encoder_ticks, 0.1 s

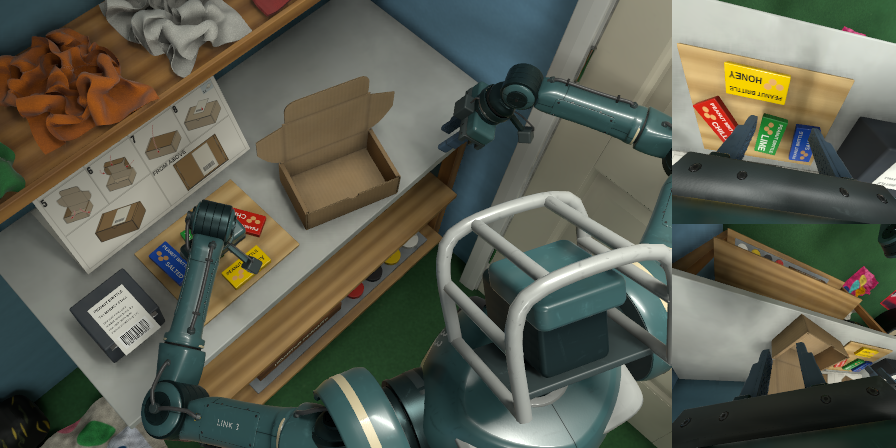R joints 87 57 -88 99 94 -62 -13, 529 -214 161, 29 38 -88, -80 60 -1, 34. L joints 46 42 -43 96 51 -99 52, 512 280 71, 18 5 -98, -30 95 0, 70. Torso joints 340. Base. Camera -124 363 1360, 42 -22 -88, -42 -91 3
3034,2696,1048,3176,3115,1344,1902,34,2576,2531,1562,3144,2632,920,2641,70,340,0,0,2048

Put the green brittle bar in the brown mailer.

3035,2699,1048,3179,3115,1344,1903,34,2576,2532,1564,3144,2635,918,2640,70,340,33,12,2034
